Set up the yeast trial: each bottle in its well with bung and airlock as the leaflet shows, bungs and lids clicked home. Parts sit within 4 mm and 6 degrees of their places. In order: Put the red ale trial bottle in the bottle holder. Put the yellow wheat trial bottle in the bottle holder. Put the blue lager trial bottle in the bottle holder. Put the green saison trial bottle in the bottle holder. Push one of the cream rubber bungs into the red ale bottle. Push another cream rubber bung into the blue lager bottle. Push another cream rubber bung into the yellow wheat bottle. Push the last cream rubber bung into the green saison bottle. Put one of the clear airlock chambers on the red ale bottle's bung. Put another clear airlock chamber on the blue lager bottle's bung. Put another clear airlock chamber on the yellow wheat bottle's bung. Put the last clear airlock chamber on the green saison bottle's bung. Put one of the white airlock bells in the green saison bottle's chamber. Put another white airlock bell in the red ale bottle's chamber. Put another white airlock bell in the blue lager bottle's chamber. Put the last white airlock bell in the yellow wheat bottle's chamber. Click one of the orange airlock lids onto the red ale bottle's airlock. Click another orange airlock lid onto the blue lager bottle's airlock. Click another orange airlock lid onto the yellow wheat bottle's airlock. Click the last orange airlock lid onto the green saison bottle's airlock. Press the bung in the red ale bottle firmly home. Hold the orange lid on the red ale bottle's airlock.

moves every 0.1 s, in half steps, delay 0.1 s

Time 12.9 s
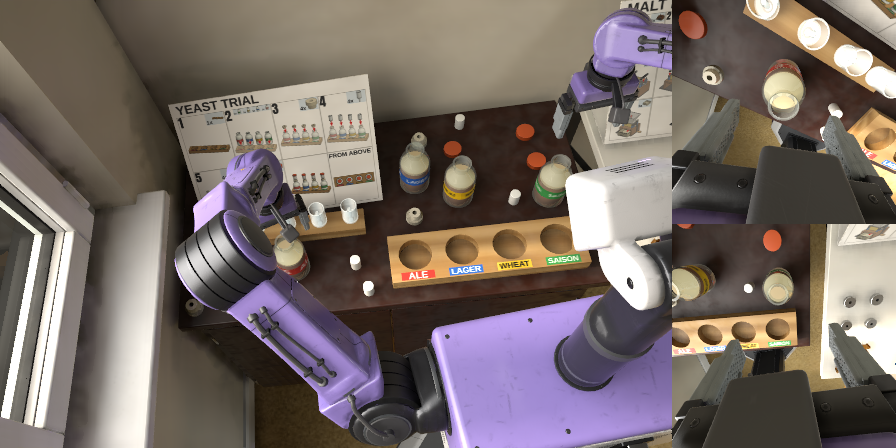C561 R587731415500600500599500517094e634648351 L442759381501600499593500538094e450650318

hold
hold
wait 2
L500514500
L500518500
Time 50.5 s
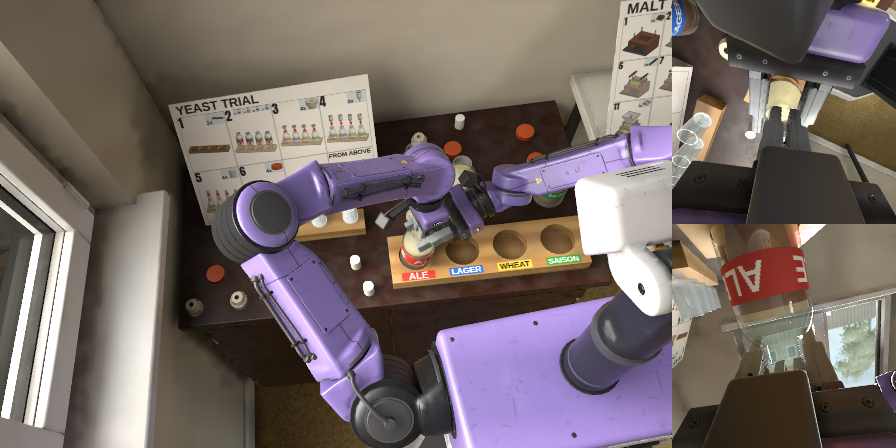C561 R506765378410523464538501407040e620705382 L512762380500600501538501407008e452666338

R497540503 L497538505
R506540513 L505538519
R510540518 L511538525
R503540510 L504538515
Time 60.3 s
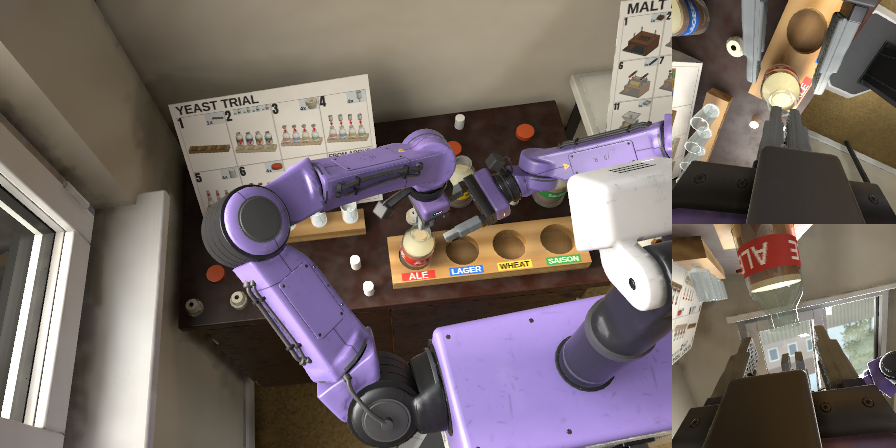C561 R519760384409523464537501407064e631698380 L512752380500600501537501407008e451662334

hold
hold
hold
R500512500
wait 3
R503510503504494499530
R504508507510488499500
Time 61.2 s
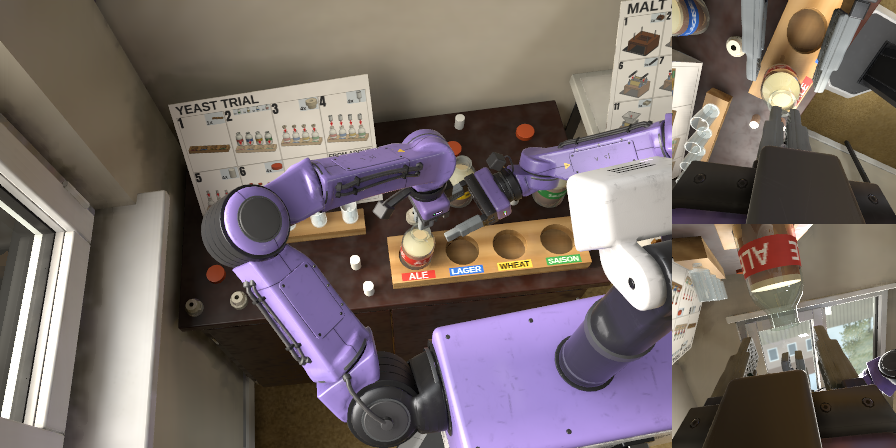C561 R519760384410523464537501407067e631698380 L512752380500600501537501407008e451662334

R507506515522476498500
R510504521530468496500
R513504528539458493500
R516504528542454494500
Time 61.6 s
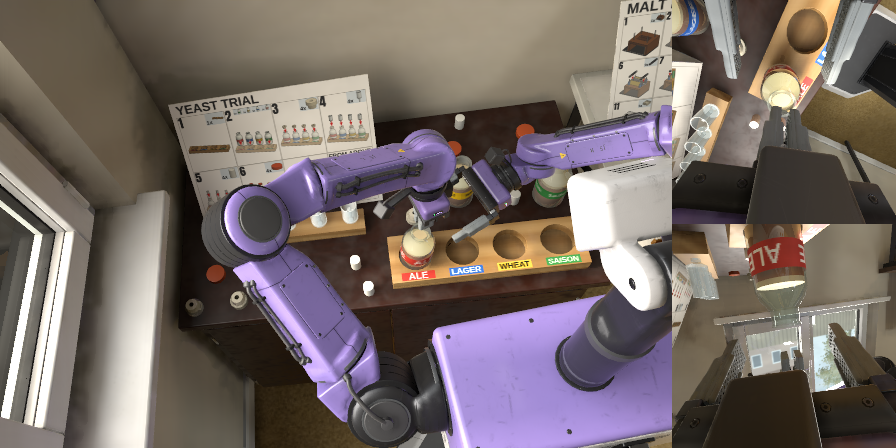C561 R520759387415528456549511413094e627695380 L512752380500600501537501407008e451662334

R517504530545450494500
R517504530545450494500
R516506528546450493500
R516506528546452493500
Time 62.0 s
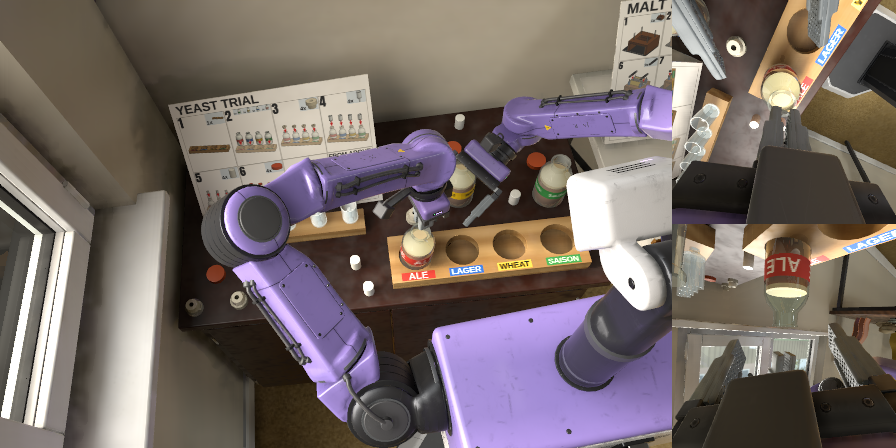C561 R524758393435548441575531442094e615688381 L512752380500600501537501407008e451662334

R516506531546452493500
R516506531546450493500
R517506533546450493500
R517506533545450494500
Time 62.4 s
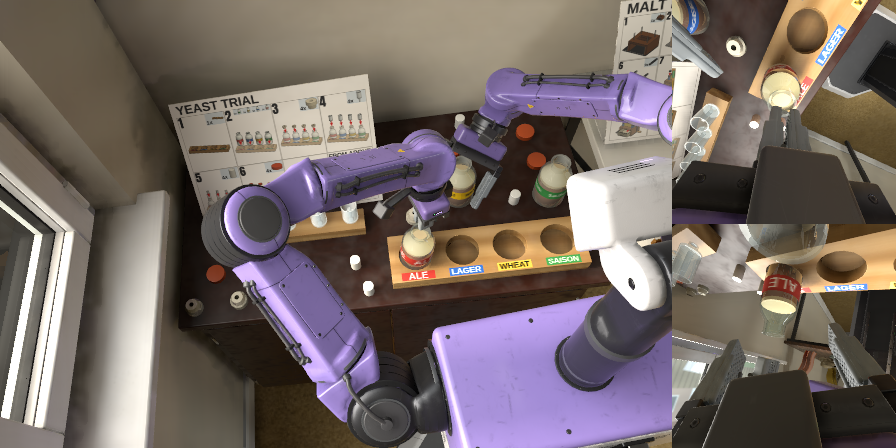C561 R526757398454566441588539475094e608685380 L512752380500600501537501407008e451662334

R516504534545452494500
R515504537546450493500
R515504540546450493500
R515504540546450493500
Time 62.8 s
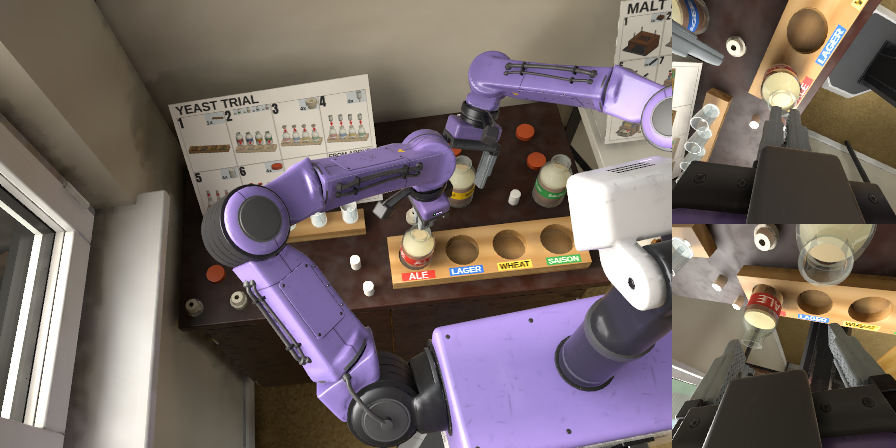C561 R530756405477585453591536521094e599680377 L512752380500600501537501407008e451662334

R515502540546452493500
R515500542546452493500
R515500545545452494500
R513502547545452494500
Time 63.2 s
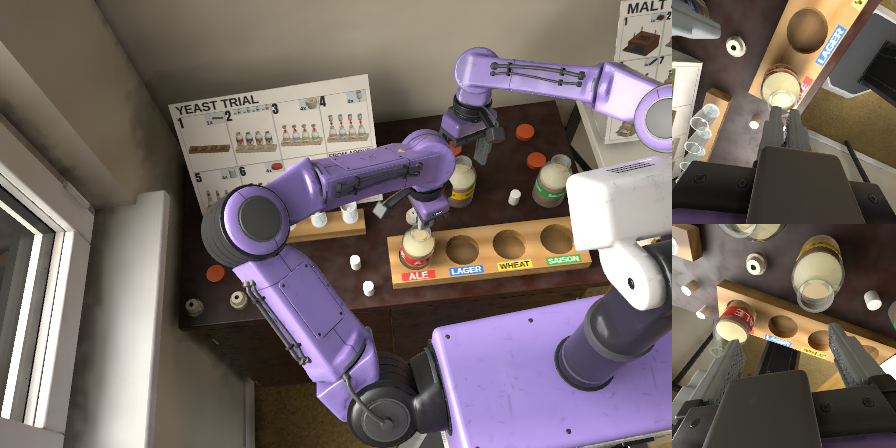C561 R532755412491596473582523553094e596675375 L512752380500600501537501407008e451662334

R512516545540458495500
R511532538532466494500
R506544523519480497500e500508503
R503544510509490498500e501514507
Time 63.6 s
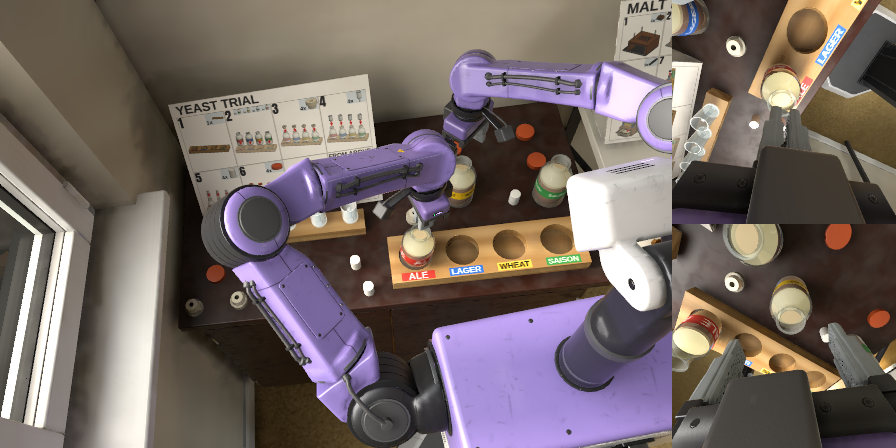C561 R535757421500600498563502578094e595671373 L512752380500600501537501407008e451662334

R501534502503498500500
R500520500
hold
hold
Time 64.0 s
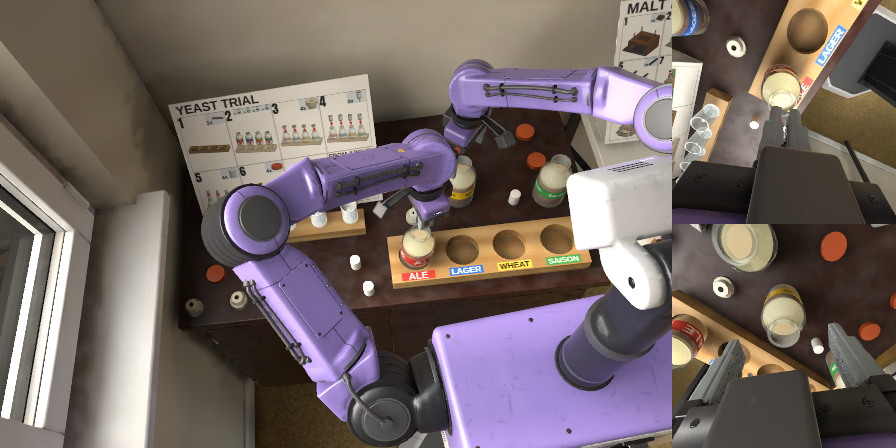C561 R535760422500600500561500579094e595673373 L512752380500600501537501407008e451662334

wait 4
R500508500
hold
hold
hold
R502520499
R503534497
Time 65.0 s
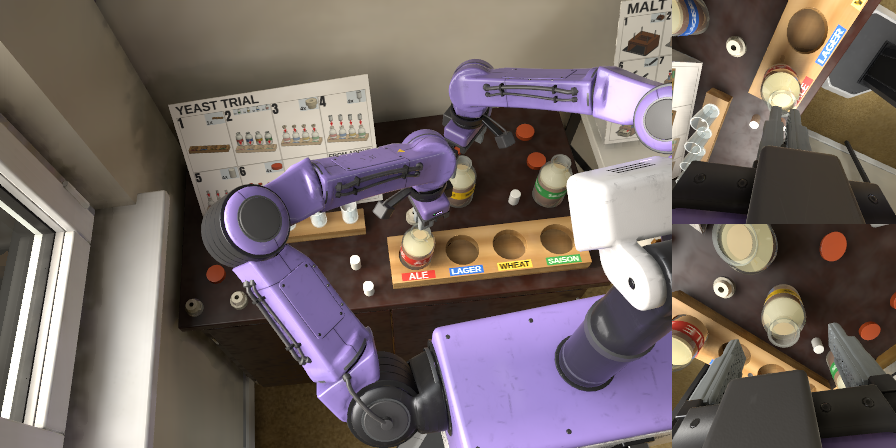C561 R535760422500600500561500579094e595673373 L512752380500600501537501407008e451662334

R502556496
R500572497
R499584498
R500588500
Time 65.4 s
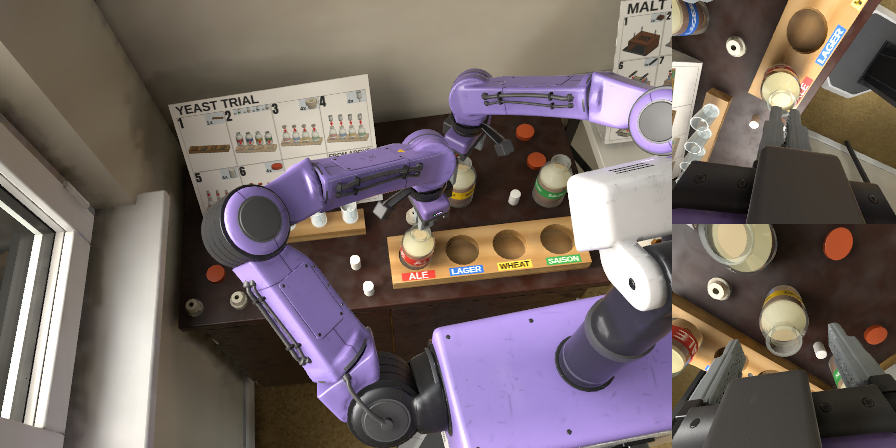C561 R535767421500600500561500579094e594676374 L512752380500600501537501407008e451662334

R500588500
R500580500
R500566500
R500546500
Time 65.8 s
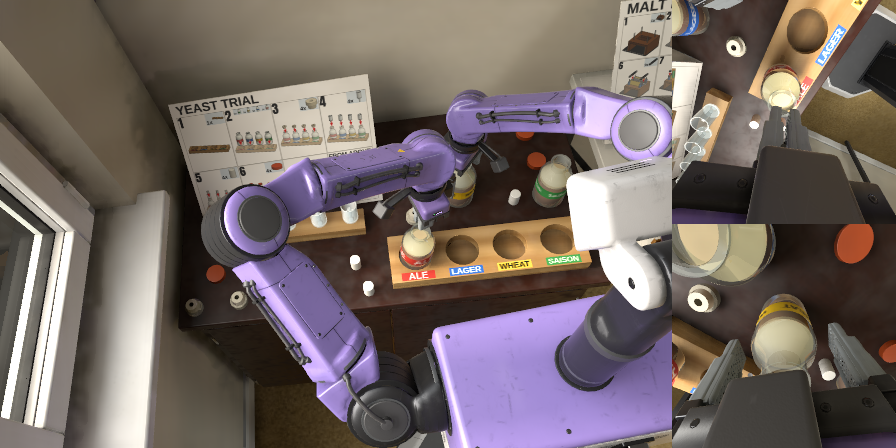C561 R535783421500600500561500579094e590685377 L512752380500600501537501407008e451662334

R500528500
hold
hold
hold
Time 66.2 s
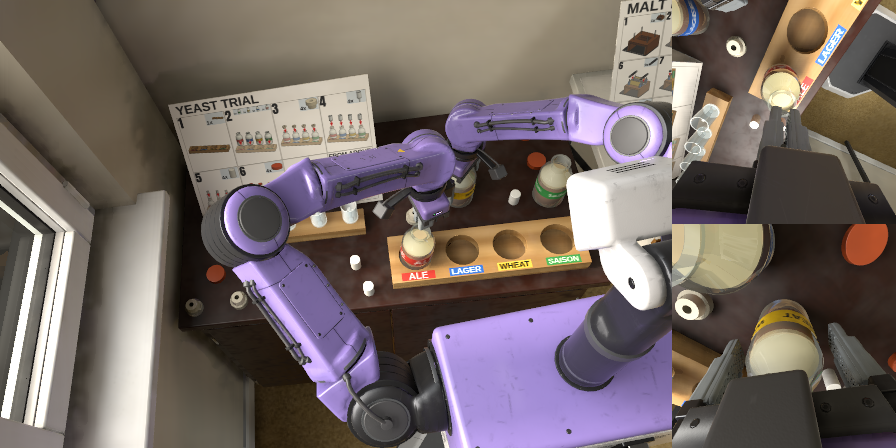C561 R535787421500600500561500579094e590687377 L512752380500600501537501407008e451662334

R500510500500500500460
R500510500500500500460
R500510500500500500460
R500510500500500500490
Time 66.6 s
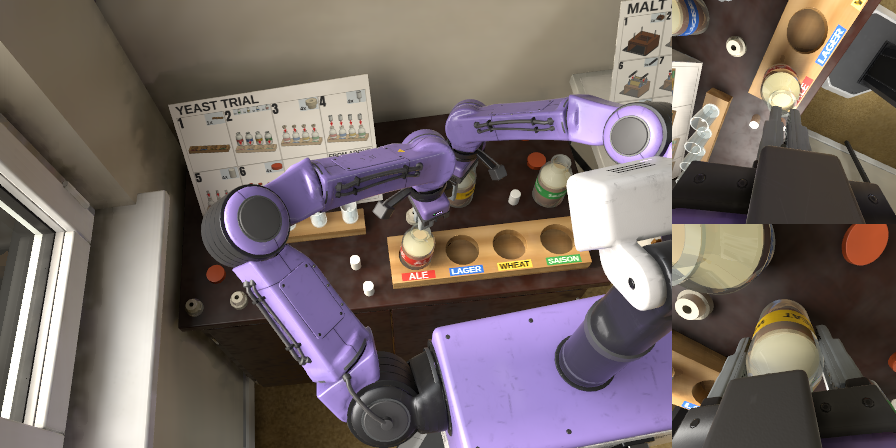C561 R535787421500600500561500579069e590687377 L512752380500600501537501407008e451662334

R500504500500500500490
R500492500500500500490
R500480500
R500472500e512480498
R502474499
R502486499
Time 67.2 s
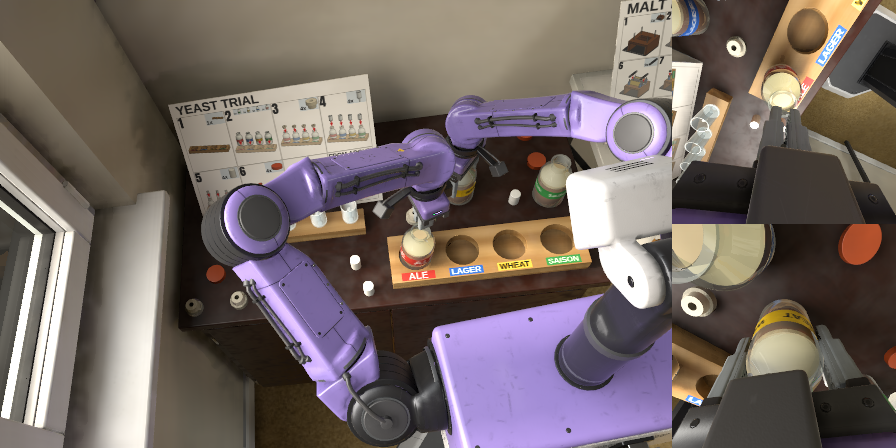C561 R535783421500600500561500579069e590684376 L512752380500600501537501407008e451662334

hold
R500506500
hold
hold
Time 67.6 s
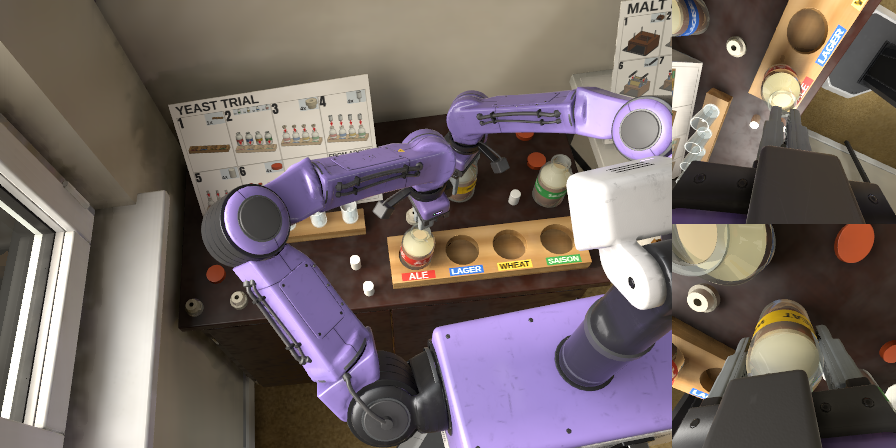C561 R535780421500600500561500579069e591683376 L512752380500600501537501407008e451662334

R507502489500502500500
R515496474
R531486450500506500500
R546476427500510500500
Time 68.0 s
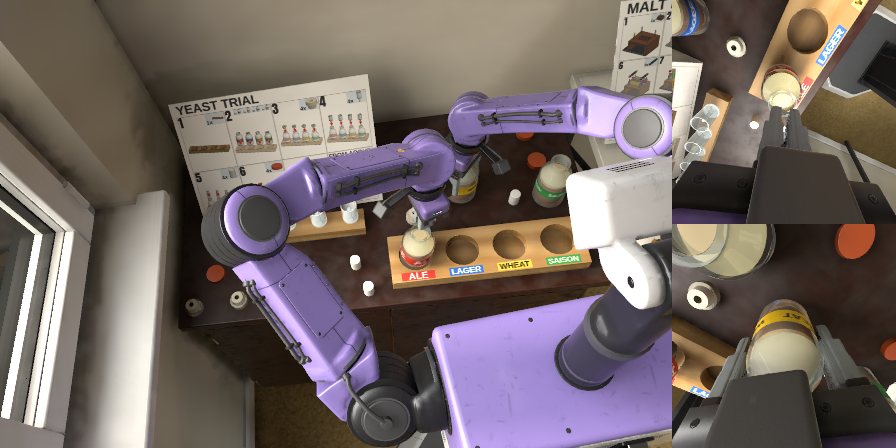C561 R536780420500600500562500579069e592681376 L512752380500600501537501407008e451662334

R558468407499512498500
R564464396499514498500e551408458
R566462392499516498500e551412452
R566466395499516498500
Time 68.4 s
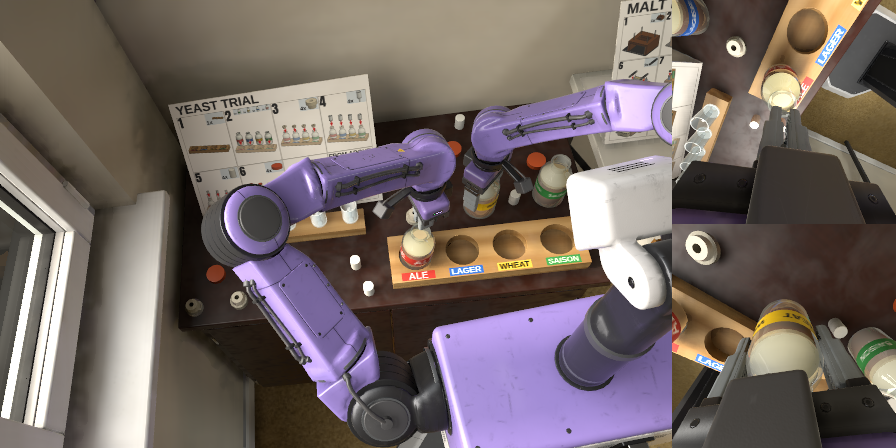C561 R546773405500600501567500574069e600665370 L512752380500600501537501407008e451662334

R559486406499512498500
R551510421499510498500
R531530450
R513538478
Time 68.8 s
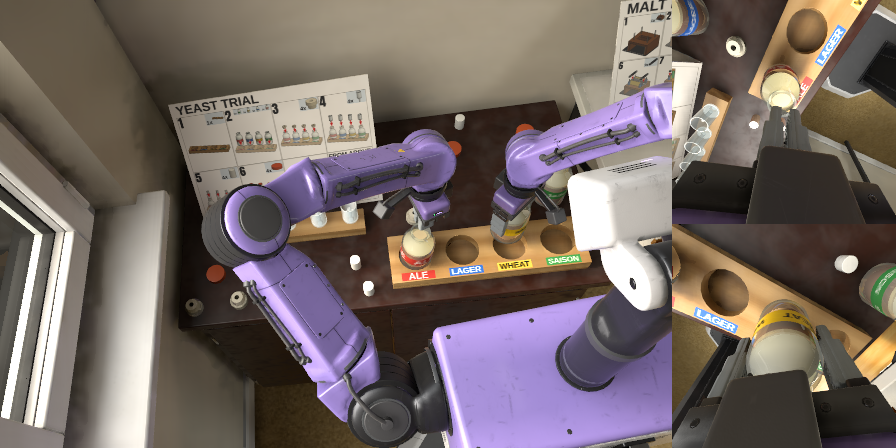C561 R558769385500600501573500568069e606652361 L512752380500600501537501407008e451662334

R502530496
R500518500
hold
hold
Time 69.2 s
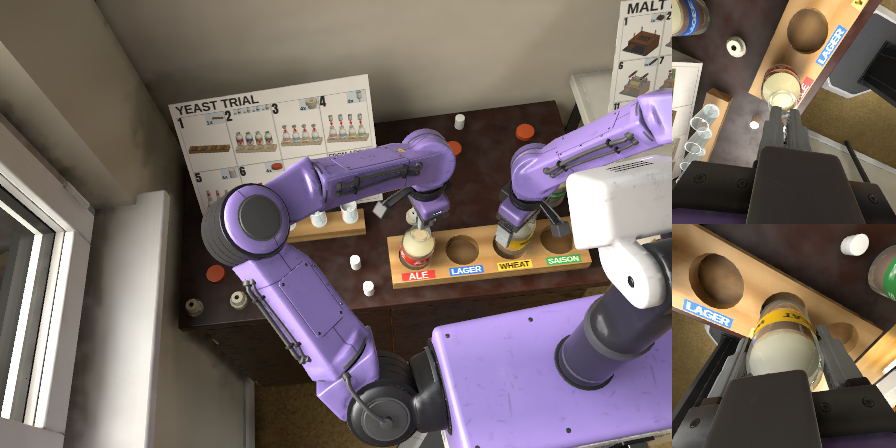C561 R558773384501600500574500568069e604653362 L512752380500600501537501407008e451662334

hold
R498514501
R495522504498498501500
R495530504
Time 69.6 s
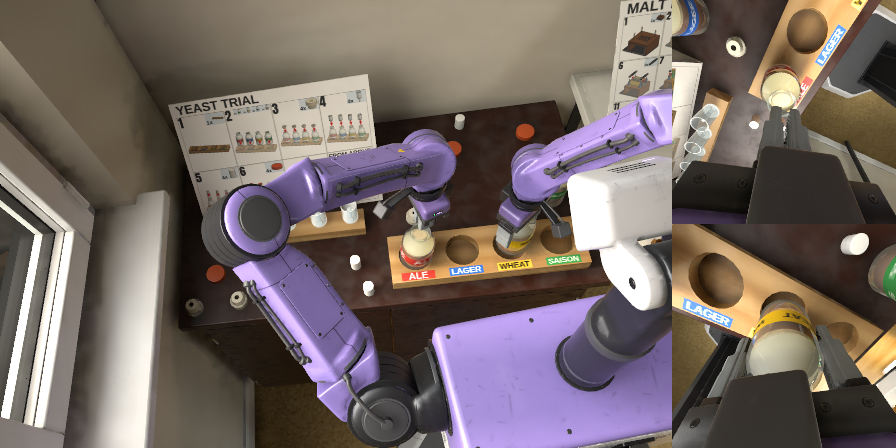C561 R558773384500600500574500568069e604653362 L512752380500600501537501407008e451662334

R497532503
R500532500
R500528500
R500526500
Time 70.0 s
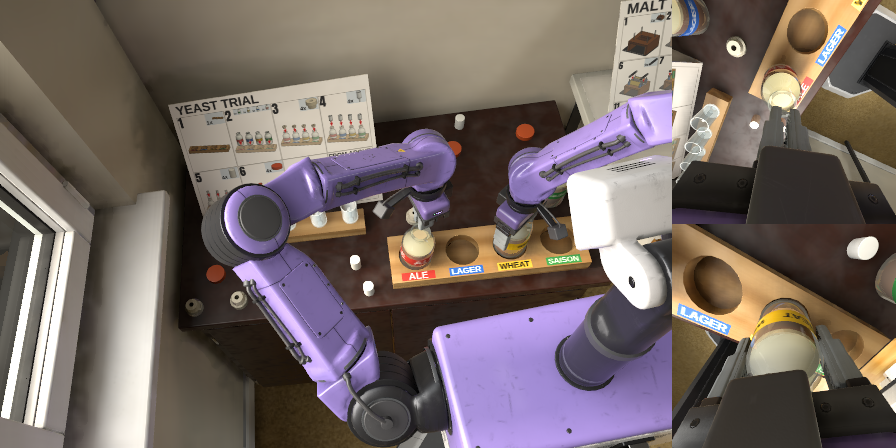C561 R558778385500600499573501568069e602656364 L512752380500600501537501407008e451662334

R500524500
hold
R500512497
hold
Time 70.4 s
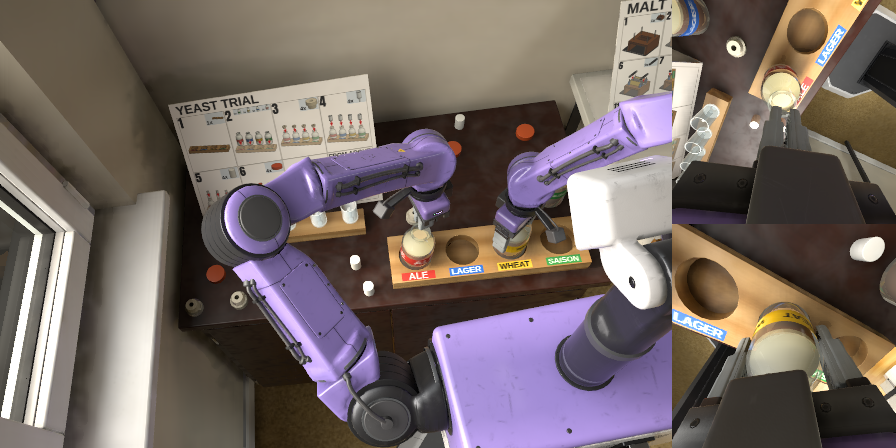C561 R558781385500600500573500568069e600658365 L512752380500600501537501407008e451662334

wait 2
R499512498
R499518498
R499524498
R502528499
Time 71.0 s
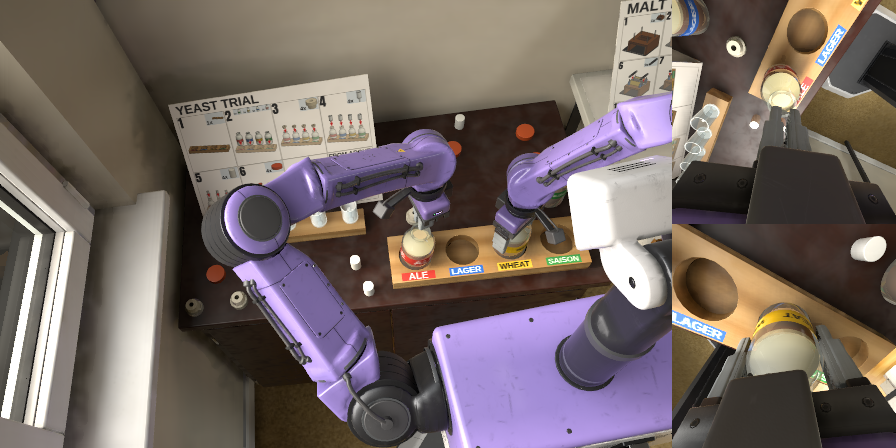C561 R558782385500600500573500568069e600658365 L512752380500600501537501407008e451662334

R502526499
hold
hold
R500528500
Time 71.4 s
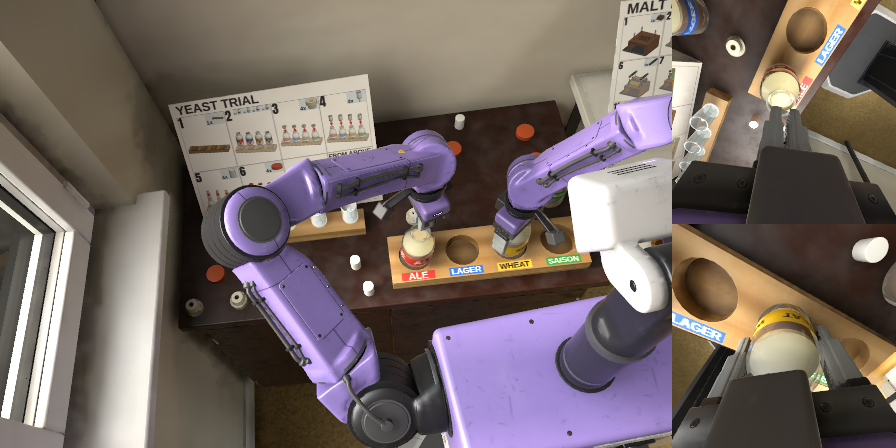C561 R558783385500600500573500569069e599659366 L512752380500600501537501407008e451662334

R499532498501502502500
R503534497508502509500
R505532493513502515500
R502532496502502506500e494508502
